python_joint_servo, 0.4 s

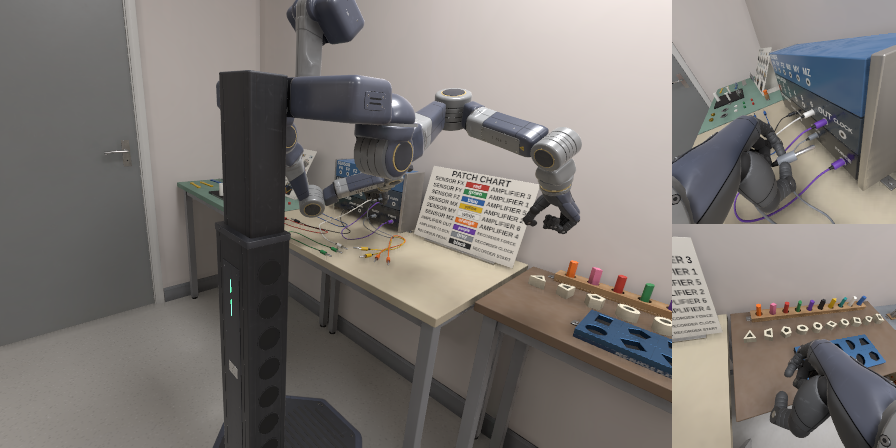R joints 0 109 98 104 -73 -86 -60, 419 -439 249, 11 42 -90, 81 -57 -17, 11, tips 17 29 106, 17 66 107, 6 43 74, -10 40 66, -22 39 60. L joints 10 41 -49 83 -28 -111 109, 575 201 147, 43 17 -89, -11 -96 -24, 1, tips 18 -35 106, 19 -58 107, 6 -45 63, -10 -43 56, -22 -42 50. Torso joints 615. Base. Camera -515 -715 496, 65 70 -30, 74 -67 6
right.servo_j([-0.008, 1.909, 1.712, 1.807, -1.270, -1.495, -1.043])
right.gripper.move(0.011)
right.move_thumb(0.017, 0.029, 0.106)
right.move_index(0.017, 0.066, 0.107)
right.move_middle(0.006, 0.043, 0.074)
right.move_ring(-0.010, 0.040, 0.066)
right.move_little(-0.022, 0.039, 0.060)
left.servo_j([0.166, 0.715, -0.848, 1.453, -0.497, -1.944, 1.897])
left.gripper.move(0.001)
left.move_thumb(0.018, -0.035, 0.106)
left.move_index(0.019, -0.058, 0.107)
left.move_middle(0.006, -0.045, 0.063)
left.move_ring(-0.010, -0.043, 0.056)
left.move_little(-0.022, -0.042, 0.050)
torso.move(0.615)
base.move(0.000, 0.000, 0.000)

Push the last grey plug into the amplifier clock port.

right.servo_j([-0.007, 1.908, 1.713, 1.807, -1.270, -1.496, -1.045])
right.move_thumb(0.017, 0.028, 0.106)
right.move_middle(0.006, 0.043, 0.075)
right.move_ring(-0.010, 0.040, 0.065)
right.move_little(-0.021, 0.039, 0.060)
left.servo_j([0.098, 0.822, -0.802, 1.112, -0.450, -1.827, 2.043])
left.gripper.move(0.000)
left.move_thumb(0.019, -0.046, 0.101)
left.move_index(0.020, -0.048, 0.102)
left.move_ring(-0.010, -0.044, 0.055)
left.move_little(-0.022, -0.042, 0.051)
